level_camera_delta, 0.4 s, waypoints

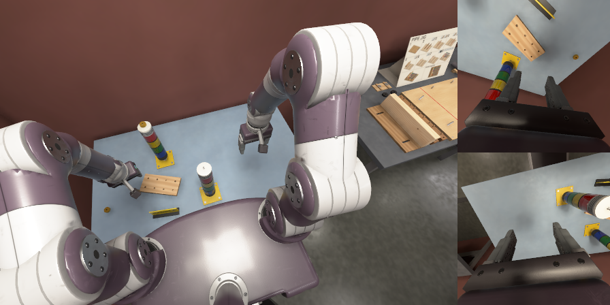R 88 603 368, 0 100 1, -95 0 -30, 76. L -378 696 285, -17 95 28, -84 1 -54, 50. Base. Camera 995, 0 87 50, 100 0 0

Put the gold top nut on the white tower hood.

R500500501 L386603478484491489500 B500500500
